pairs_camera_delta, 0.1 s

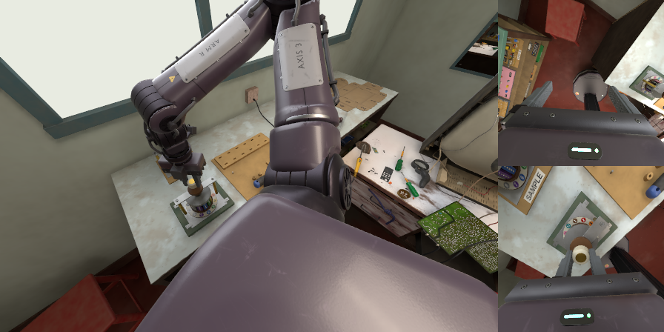R -183 53 536, 0 64 77, 99 8 -7, 30. L -474 206 185, 0 64 77, 45 -69 57, 110. Base. Head -63 50. Camera 611, 0 -64 -77

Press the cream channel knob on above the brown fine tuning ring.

R: position x=+0 y=+0 z=+2 rotation rx=+0.0 ry=-0.4 rz=-0.1 grip=-6 | L: position x=+0 y=+0 z=+0 rotation rx=+0.1 ry=+0.0 rz=+0.0 | base forward=+0 left=+0 turn_left=+0.0 | head pan=+0.1 tilt=+0.0
